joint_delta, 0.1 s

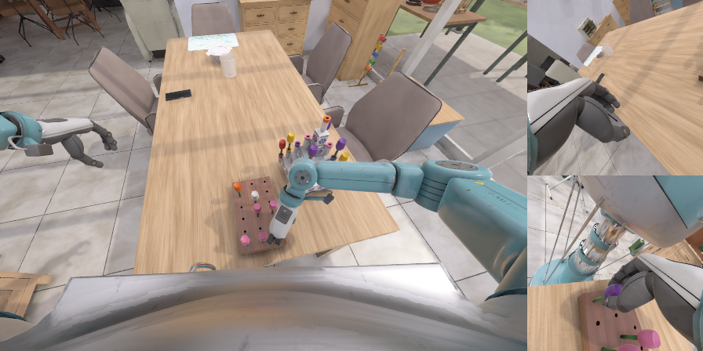R joints 59 31 -90 106 92 -69 -76, 254 -60 116, 0 0 -100, -81 58 0, 20, tips 16 29 125, 21 64 125, 4 64 126. L joints 52 93 -52 123 70 -52 32, 419 401 319, 0 0 -100, -99 10 0, 41, tips 15 -19 124, 21 -75 126, 4 -75 125. Torso joints 390. Base. Head -2 57. Camera 112 -2 673, 54 -2 -84, -4 -100 0

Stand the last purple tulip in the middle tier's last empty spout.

R511505507519508491515485t500512497i500492499m500495498 L500500500500500500500501t500500500i500499500m500499500 B500500500
